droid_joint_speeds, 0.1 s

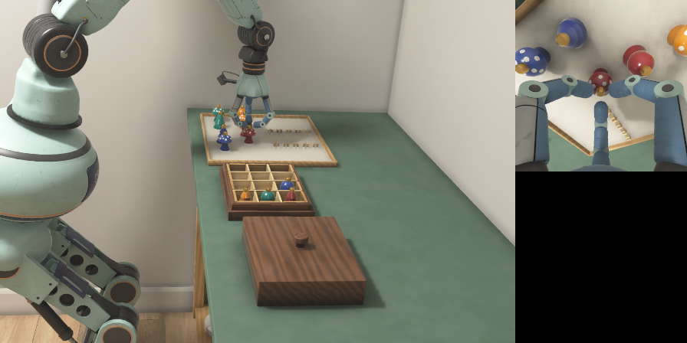R joints -23 31 102 -7 37 -2, 435 195 52, 0 0 -100, 87 50 0, 21, tips 0 -19 132, 16 9 132, -16 9 132. Torso joints 204. Base. Camera 186 -1569 660, 14 91 -38, 99 -13 7

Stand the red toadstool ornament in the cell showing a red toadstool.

[0.01, 0.02, 0.02, 0.00, -0.04, 0.00, 0.85, 0.000, 0.000, 0.000, 0.000, 0.000, 0.000, 0.000, 0.000, 0.000, 0.000, 0.000, 0.000, 0.00]
